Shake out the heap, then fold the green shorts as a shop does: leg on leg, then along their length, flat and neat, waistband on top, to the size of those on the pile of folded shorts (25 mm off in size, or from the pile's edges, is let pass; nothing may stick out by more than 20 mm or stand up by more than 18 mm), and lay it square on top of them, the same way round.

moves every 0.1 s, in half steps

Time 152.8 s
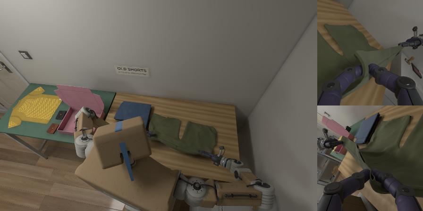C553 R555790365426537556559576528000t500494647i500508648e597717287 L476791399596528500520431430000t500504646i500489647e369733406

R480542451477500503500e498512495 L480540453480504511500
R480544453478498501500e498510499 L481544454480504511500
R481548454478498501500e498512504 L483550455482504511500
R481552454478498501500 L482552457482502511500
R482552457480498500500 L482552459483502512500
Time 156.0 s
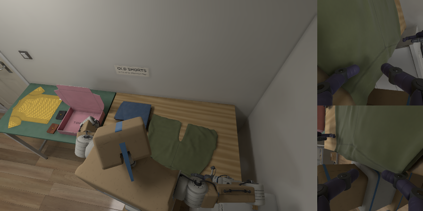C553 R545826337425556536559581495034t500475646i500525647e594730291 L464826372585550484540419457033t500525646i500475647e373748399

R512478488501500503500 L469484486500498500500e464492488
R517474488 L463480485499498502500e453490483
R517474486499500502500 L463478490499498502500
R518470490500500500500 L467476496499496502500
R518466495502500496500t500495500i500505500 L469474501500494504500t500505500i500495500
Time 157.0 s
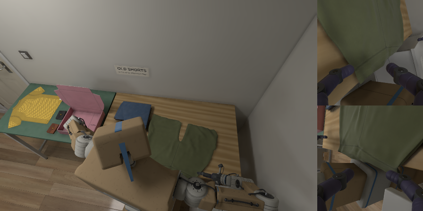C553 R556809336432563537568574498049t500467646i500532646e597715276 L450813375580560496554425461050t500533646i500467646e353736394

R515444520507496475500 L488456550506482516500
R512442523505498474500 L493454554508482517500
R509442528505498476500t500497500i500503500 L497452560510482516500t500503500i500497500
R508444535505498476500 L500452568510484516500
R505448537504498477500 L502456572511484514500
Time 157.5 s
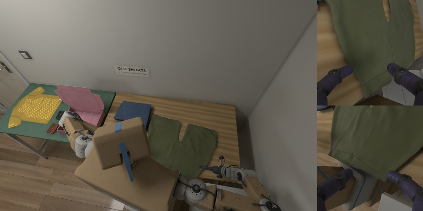C553 R560794343448576540583555503052t500465646i500534646e595710268 L448801391570570513570437466053t500535646i500465646e350726397

R501450540504498477500 L507456576511484514500
R501450542501498478500 L511454577511486514500e534452540
R499450546501500478500 L510454584514486513500e544444542
R497450549503500479500 L512454589514486513500e550444540
R495452548503500479500 L513456587513486515500e554446540
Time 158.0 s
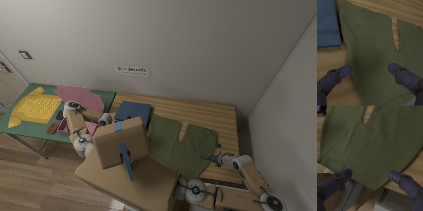C553 R561780357465584541593536505054t500464646i500535646e597706277 L451788416557575532582451470055t500536646i500464646e361711408

R495456544502500481500 L513458583511486514500e558450533
R496472529501500487500 L507472552507490508500e537468519
R498488510500500496500 L501488516
hold
hold
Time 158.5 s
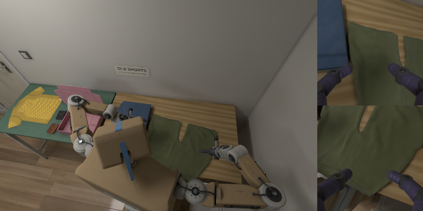C553 R561776362472586541596529505054t500464646i500535646e598704282 L452784426552576539586456473055t500536646i500464646e365706410

hold
hold
L501500498
R498500499 L501500498
hold
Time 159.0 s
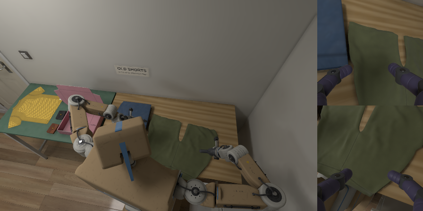C553 R561776362472586541596529505054t500464646i500535646e598704282 L453784426551577539586456473055t500536646i500464646e366707410

hold
hold
R491498500t500504500i500495500 L501498503502500501500t500495500i500505500
R483498508499498497500 L504498506503498503500
R473500516498496495500t500503500e502486543 L508498512504496506500t500499500i500501500
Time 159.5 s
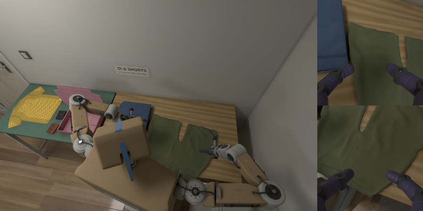C553 R559777363472587541596528506047t500467646i500531646e598704284 L454784427550577540587458473048t500532646i500468646e368706411

R461502524498494495500t500513497i500481495e499482561 L511498520506492507500t500492498i500512498
R447500533499494493500t500505499i500492498 L515498529507490510500t500499500i500501500
R438502540498492490500t500499501i500503501 L520496533508488512500t500492499i500511498
R426504546496490489500t500494502 L525496538509486513500t500503501i500496501
R418504550496490489500 L527496543510484516500
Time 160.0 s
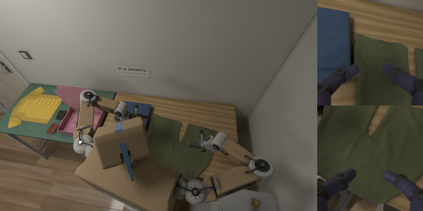C553 R543778374476590536597520513042t500470646i500529646e595699308 L459784436537578550593469480038t500528646i500474646e384703415

R413504555497490488500 L528498546512484517500
R410506558495488487500 L531498547512482517500
R407506559495488487500 L531498547511482518500i500499500
R406504556497488488500 L529498546513482519500
R410504553497488488500 L529498546514482517500
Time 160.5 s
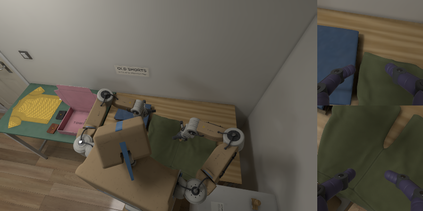C553 R519781390484594529597510522044t500469646i500530647e575696341 L467785451516576562599486493045t500531646i500469647e409701415

R417504552497488488500e396490578 L528498544512484517500
R423504548497490488500 L526498538510486516500
R430502543498490490500 L522498534509488513500
R443502533499492493500 L518498528508490510500
R458502525501494494500 L515496520507492508500
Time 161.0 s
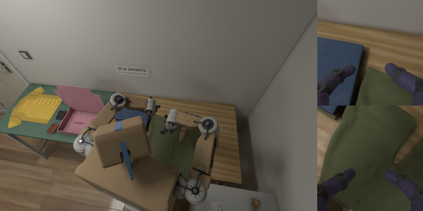C553 R501783402491597524595501531044t500469646i500530647e550695357 L473784461499572569600498504045t500531646i500469647e428705409

R471500515 L509498513506494507500
R482498510501498498500 L506498507
R491498505 L502496501502498501500
hold
hold
L499498497
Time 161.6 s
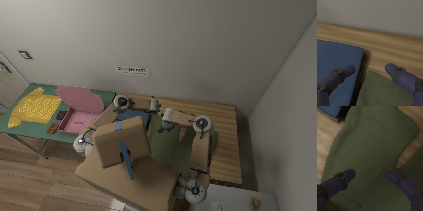C553 R497783405492597524595500532044t500469646i500530647e544695359 L474784463495571571600500506045t500531646i500469647e433706407

hold
hold
R502496496 L499496497
L499494497
R502496496
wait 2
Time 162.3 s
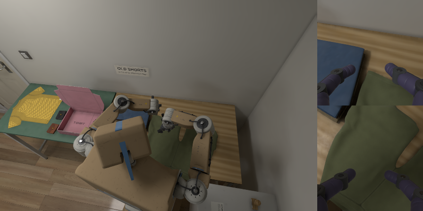C553 R498783404492597524595500532044t500469646i500530647e544695359 L474784463495571571600500506045t500531646i500469647e433706407

hold
B500500497
B500500490
B500501480
L500496496 B500502469
B501502459
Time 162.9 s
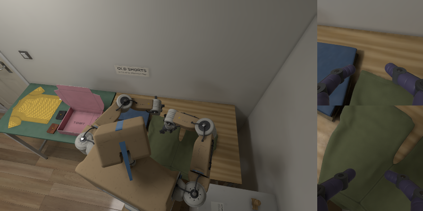C553 R503783402493597525596500526044t500469646i500530647e546695354 L483784462500571571600500500045t500531646i500469647e438706408

B501502450
B501502441
R500498496 B501503434
B501503429
B501503424
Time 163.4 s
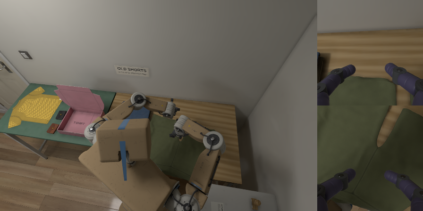C553 R521783391499597526600500504044t500469646i500530647e553695334 L515784454515571569598500478045t500531646i500469647e459706412

B501503421
B500504420
B500504421
B501503423
B501503426
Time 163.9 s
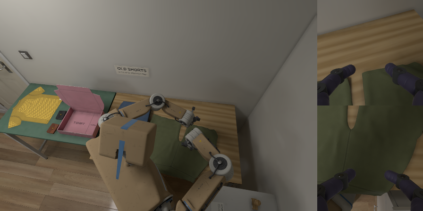C553 R540783371506597525597500475044t500469646i500530647e554695307 L552784432535571562587500451045t500531646i500469647e487706408

B501503431
B501503439
B501502445
B500502454
B500502464
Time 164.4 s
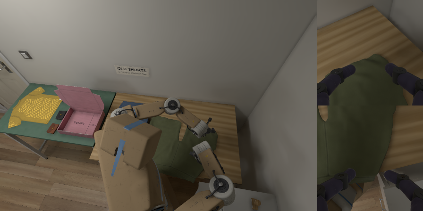C553 R550783351512597523588500453044t500469646i500530647e548695285 L577784408548571552573500432045t500531646i500469647e509706399

B500501475
B500500485
hold
hold
hold
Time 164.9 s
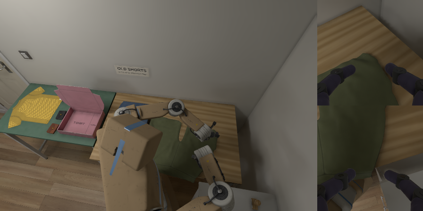C553 R552783347513597522586500449044t500469646i500530647e547695282 L581784403550571550570500429045t500531646i500469647e511706398

R498500499 L496498498 B500500500
R498508499e500514500 L496508498e501516498
R496522498e501528498 L496522498e500532500
R497536497e502544501 L498536499e500546500
R499548497e502552501 L498546499e501554498
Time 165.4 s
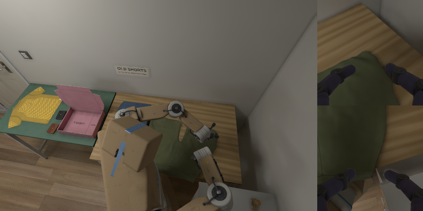C553 R551788347513597522586500449044t500469646i500530647e548700282 L581789403550571550570500429045t500531646i500469647e511712398

R498550499e502552501 L496550498e501554498
R498544499e502550501 L496546498e500552500
R496536498e502542501 L496536498e501544498
R496534498e502540501 L496534498e501542498
R498532499e502538501 L496530498e502538501
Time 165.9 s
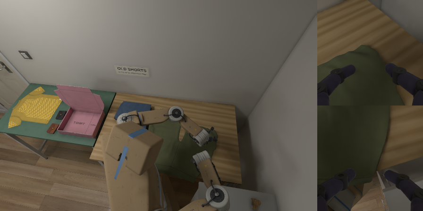C553 R551800347513597522586500449044t500469646i500530647e548713282 L580802403550571550570500429045t500531646i500469647e511725399

R498532499e502538501 L497532501e502540501
R499536497e502540501 L498534499e502542501
R499534497e502540501 L498532499e503542499
R498532499e502540501 L496532498e502542501
R496528498e503538499 L496528498e501540503
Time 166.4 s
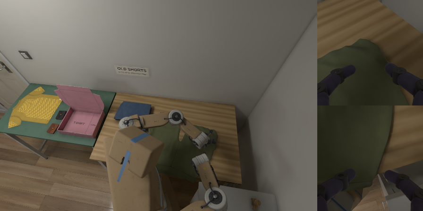C553 R552810347513597522586500449044t500469646i500530647e548723282 L581812403550571550570500429045t500531646i500469647e511735399

R496516498e501528498 L498516499e500530500
L497502501
hold
hold
L496500498
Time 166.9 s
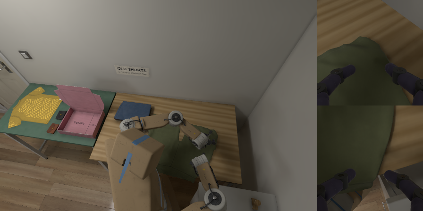C553 R551812347513597522586500449044t500469646i500530647e549726282 L581814403550571550570500429045t500531646i500469647e511738400

hold
R498506499 L504506502
R497522501 L516520509
R498534504 L523530517
R498536504 L527532519
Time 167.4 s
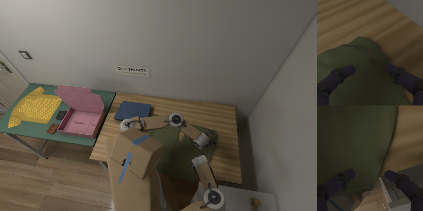C553 R551817348513597522586500449044t500469646i500530647e549729283 L584818405550571550570500429045t500531646i500469647e512742398

R497534503 L524530515
R497532503 L522528514
R497530501 L519526511
R497526501 L515524511
R497522501 L512520508
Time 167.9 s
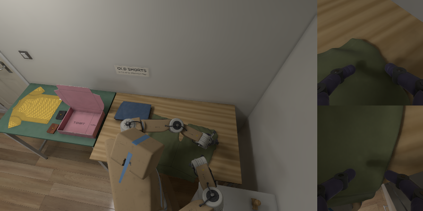C553 R551826349513597522586500449044t500469646i500530647e548735285 L590827409550571550570501429045t500531646i500469647e512749393

R498520499 L508520506
R498516499 L505516504
R500514500 L502512505
R498512499 L501512503
R498512499 L499510502
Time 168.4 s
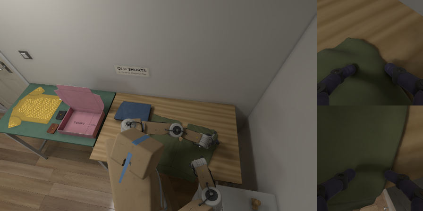C553 R551831349513597522586500449044t500469646i500530647e548739286 L593832411550571550570500429045t500531646i500469647e511755388

R498510499 L496508500
hold
hold
hold
hold
hold
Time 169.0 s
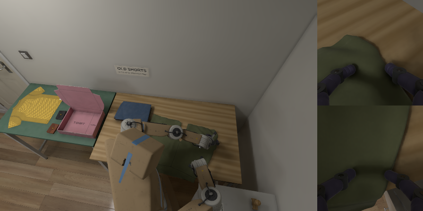C553 R551833349513597522586500449044t500469646i500530647e547740286 L593833411550571550570500429045t500531646i500469647e510757386

L491496500
hold
L493494501
hold
hold
hold
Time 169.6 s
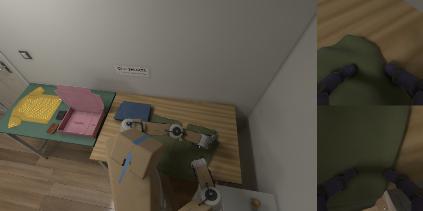C553 R551833349513597522586500449044t500469646i500530647e547740286 L593833411550571550570500429045t500531646i500469647e510756388

L493500501
L490502502
L490500502
L493498501
hold
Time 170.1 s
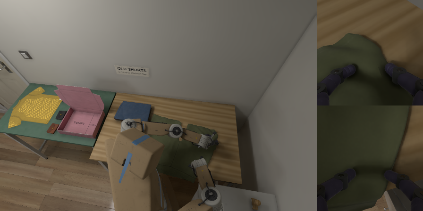C553 R551833349513597522586500449044t500469646i500530647e547740286 L592834412550571550570500429045t500531646i500469646e510757388

L494498499
L494500499
hold
hold
L496498500
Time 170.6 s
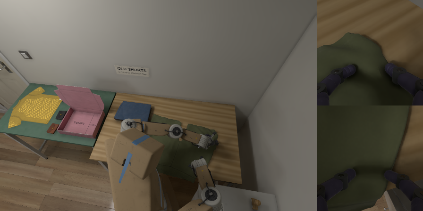C553 R551833349513597522586500449044t500469646i500530647e547740286 L592835412550571550570500429045t500531646i500470646e510757388

L496500500
hold
hold
L494500499t500499500
Lt500492498i500511498
Lt500484496i500522494
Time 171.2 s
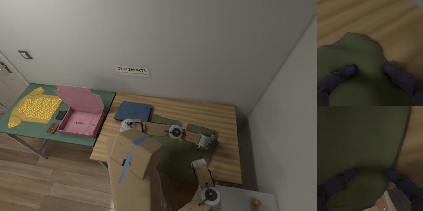C553 R551833349513597522586500449044t500469646i500530647e547740286 L592835412550570550570501429037t500527645i500473645e510758387

Lt500479493i500530490
Lt500486496i500520494
Lt500494500i500507500
L496496498t500500503i500497504
L496498500t500501502i500496503
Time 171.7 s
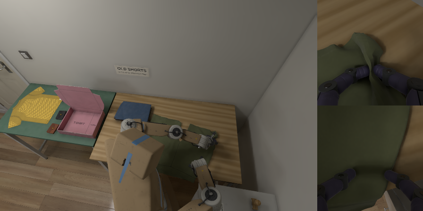C553 R551833349513597522586500449044t500469646i500530647e547740286 L592836412550571550570500429003t500512643i500493641e510758387

L494498499t500501502i500496503
L494500499i500496503
Lt500502502
Lt500505502i500495502
Lt500510502i500490502
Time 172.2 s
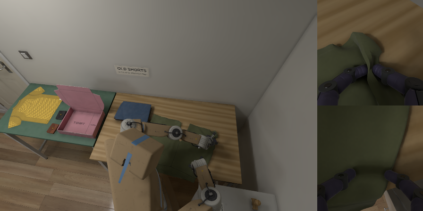C553 R551833349513597522586500449044t500469646i500530647e547740286 L592835411551570550570500429006t500512644i500490644e510758386

Lt500513502i500486503
Lt500512502i500487502
L492500498t500511501i500487502
Lt500509501i500488502
L493500501t500507501i500490502
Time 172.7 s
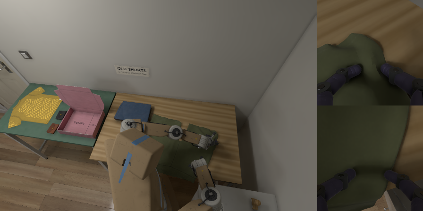C553 R551833349513597522586500449044t500469646i500530647e547740286 L593835411551570550570500429032t500526645i500478645e510758387

Lt500500501i500496502
Lt500492498i500511497
Ri500501500 Lt500479493i500528489
L494498499t500470486i500541478
L494496499t500479491i500529486
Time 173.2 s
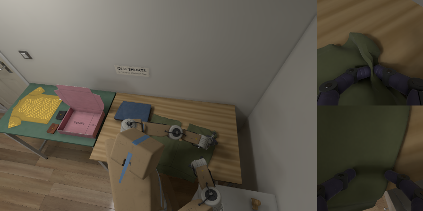C553 R552833349513597522586500449044t500469646i500531647e547740286 L592836412550571550570500429000t500512641i500496639e510758387

L494496499t500489497i500514495
L494498499t500495500i500506500
Lt500499502i500499503
L494500499t500502502i500495503
Li500496503
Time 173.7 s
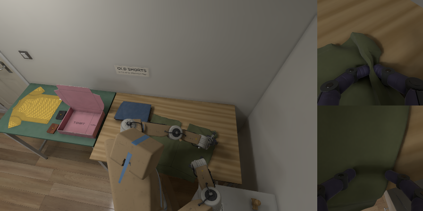C553 R551833349513597522586500449045t500469646i500531647e547740286 L592836412551570550570500429003t500512643i500493643e510758387

hold
Lt500503502i500496502
Lt500506502i500492502
L494500499t500508502i500489503
Lt500508502i500489503
L494500499t500507502i500490503
Lt500504502i500495502
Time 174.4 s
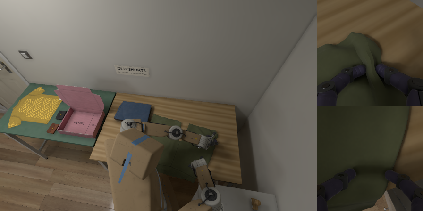C553 R551833349513597522586500449045t500469646i500531647e547740286 L593835412551570550570500429016t500518645i500485645e510758386

Lt500498500i500502500
Lt500493498i500510497
L493500501t500489496i500516494
Lt500487495i500517493
Lt500488495i500515493
Lt500489496
Lt500487495i500516492
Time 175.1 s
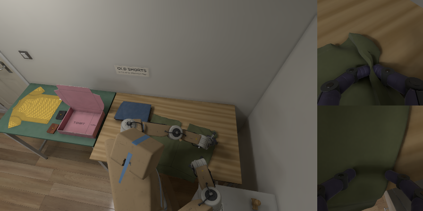C553 R551833349513597522586500449045t500469646i500531647e547740286 L593836412551571550570500429000t500511644i500494643e510758387

hold
L491500500t500489495i500515493
Lt500487494i500518491
Lt500481490i500526485
Lt500477488i500530481
Lt500475486i500532478
Lt500474485i500533477
hold
L493500501
hold
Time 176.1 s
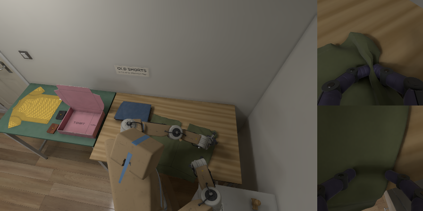C553 R551833349513597522586500449045t500469646i500531647e547740286 L593835411551570550570500429000t500510644i500494643e510758387

hold
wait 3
R498500499
R498504499
R498508499
R496506498
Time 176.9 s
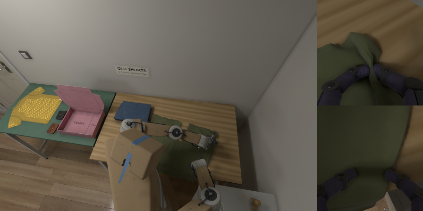C553 R551834349513597522586500449045t500469646i500531646e547741286 L593835411551570550570500429000t500510644i500494643e510758387

R496504498
R498504499
hold
Ri500500501
hold
Rt500499500
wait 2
Rt500503500i500496500
Rt500511498i500485497
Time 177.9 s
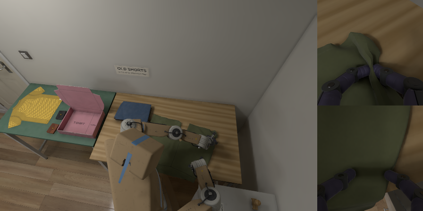C553 R552835349514597522586500449042t500470646i500529646e547741287 L593835412551570550570500429000t500510644i500494643e510758387

Rt500519495i500474492
Rt500517495i500476492
R499502497t500510498i500488497
Rt500503501i500499502
R499500497t500499502i500504504
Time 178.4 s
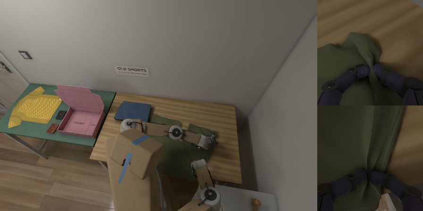C553 R551835349513597522586500449004t500487643i500508642e547742286 L593835412551570550570500429000t500510644i500494643e510758387

R498502499t500499502i500505504
Ri500504503
Rt500498502i500504502
Rt500497502i500504502
Rt500493502i500508502
R499502497t500489502i500512503
Rt500488502i500514503
Rt500489502i500513502
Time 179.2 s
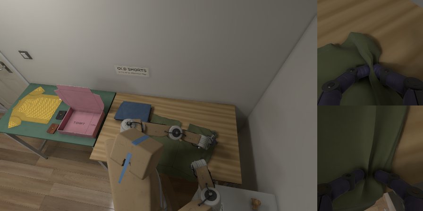C553 R551835349513597523586500449020t500480644i500517645e547741286 L593835412551570550570500429000t500510644i500494643e510758387

Rt500490502i500513502
Rt500491502i500513503
R497502501t500491502i500512503
Rt500500501i500500501
Rt500510498i500487497
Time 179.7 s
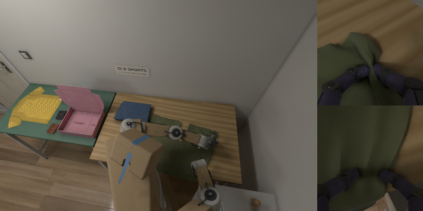C553 R551835349513597523586500449032t500474646i500523645e547741286 L593835412551570550570500429000t500510644i500494643e510758387

Rt500520493i500474490
R496502498t500523491i500469486
Rt500516494i500479491
R498500499t500507499i500492499
Rt500503501i500498501
R498502499t500501501i500500502
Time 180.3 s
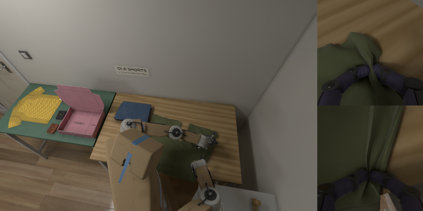C553 R551835349513597522586500449001t500489643i500506642e547742286 L593835412551570550570500429000t500510644i500494643e510758387

Rt500500501i500501502
Rt500499501i500502502
Ri500503502
R499502497t500496502i500506502
Rt500493502i500510503
Rt500492502i500511503
Rt500491502i500510503
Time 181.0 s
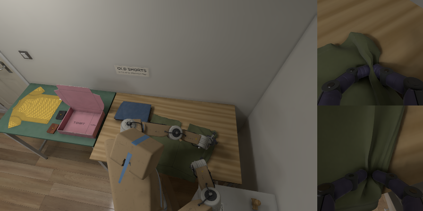C553 R551835349513597523586500449009t500486644i500512644e547741286 L593835412551570550570500429000t500510644i500494643e510758387

Rt500491503i500510503
Rt500494503
R498502499t500498501i500502501
Rt500504499i500493498
Rt500509497i500486495
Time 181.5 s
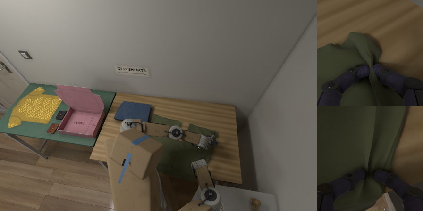C553 R552835349513597522586500449006t500487644i500510643e547741286 L593835412551570550570500429000t500510644i500494643e510758387

R496502500t500515494i500478490
Rt500518492i500475487
R498500499t500513495i500483492
R498502499t500508497i500489496
Rt500505499i500493499
Rt500502500i500497500
Rt500506498i500492497
Rt500505499i500493498
Rt500510496i500487494
Rt500515493i500480490
Rt500522488i500471482
R499502497t500526485i500466477
Rt500526484i500466476
hold
